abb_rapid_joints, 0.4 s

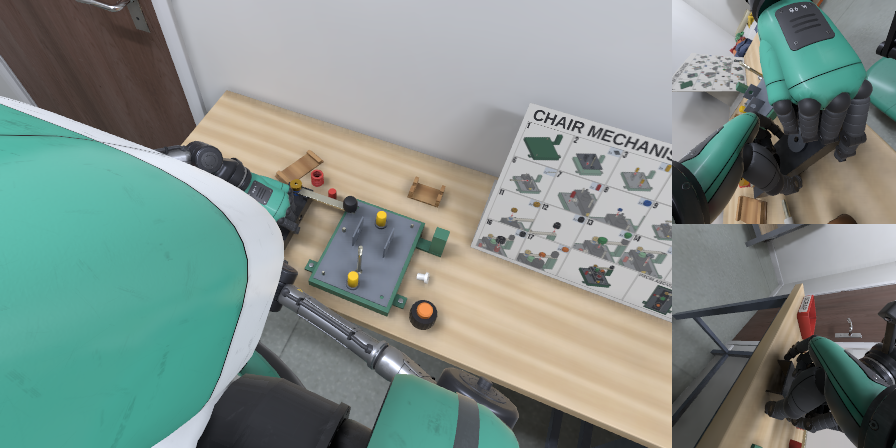R joints 31 12 -83 88 -1 -38 -8, 362 159 838, 61 0 -79, 0 100 1, 49, tips 15 4 125, 15 91 126, 7 43 74, -10 41 66, -21 39 59. L joints 38 51 -67 89 92 -41 -77, 435 164 848, 24 0 -97, 0 100 0, 43, tips 15 -6 124, 15 -85 125, 7 -43 74, -10 -41 66, -21 -39 60. Torso joints 397. Base. Camera 9 -166 1664, 49 23 -84, 41 -91 -1
T_ROB_R: MoveAbsJ [31.1,12.2,-82.8,88.2,-1.0,-38.1,-8.1], vmax, fine, tool0;
T_ROB_R: g_MoveTo 48.5;
T_ROB_R: Set_thumb [15.2,3.8,124.6];
T_ROB_R: Set_index [14.7,91.3,125.9];
T_ROB_R: Set_middle [6.6,43.5,73.9];
T_ROB_R: Set_ring [-9.8,40.7,66.3];
T_ROB_R: Set_little [-21.5,39.4,59.3];
T_ROB_L: MoveAbsJ [37.8,51.3,-66.9,89.5,91.6,-41.1,-77.1], vmax, fine, tool0;
T_ROB_L: g_MoveTo 43.3;
T_ROB_L: Set_thumb [15.1,-6.0,124.3];
T_ROB_L: Set_index [14.9,-85.3,125.1];
T_ROB_L: Set_middle [6.6,-43.3,74.1];
T_ROB_L: Set_ring [-9.8,-40.5,65.5];
T_ROB_L: Set_little [-21.1,-38.9,59.6];
Set_torso [397.5];
Set_base [0.0,0.0,0.0];

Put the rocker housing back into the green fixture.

T_ROB_R: MoveAbsJ [31.2,12.2,-82.9,88.1,-0.9,-38.1,-8.1], vmax, fine, tool0;
T_ROB_R: g_MoveTo 41.0;
T_ROB_R: Set_thumb [15.2,9.1,124.6];
T_ROB_R: Set_index [15.2,87.1,125.9];
T_ROB_R: Set_middle [6.6,43.4,73.5];
T_ROB_R: Set_ring [-9.8,40.8,66.4];
T_ROB_R: Set_little [-20.9,39.3,58.6];
T_ROB_L: MoveAbsJ [37.8,51.1,-66.9,89.0,91.7,-41.4,-77.2], vmax, fine, tool0;
T_ROB_L: g_MoveTo 34.9;
T_ROB_L: Set_thumb [15.1,-13.7,124.3];
T_ROB_L: Set_index [15.1,-82.8,125.1];
T_ROB_L: Set_middle [6.6,-43.3,74.2];
T_ROB_L: Set_ring [-9.9,-40.7,65.4];
T_ROB_L: Set_little [-21.3,-39.3,59.3];
Set_base [0.1,0.1,0.0];
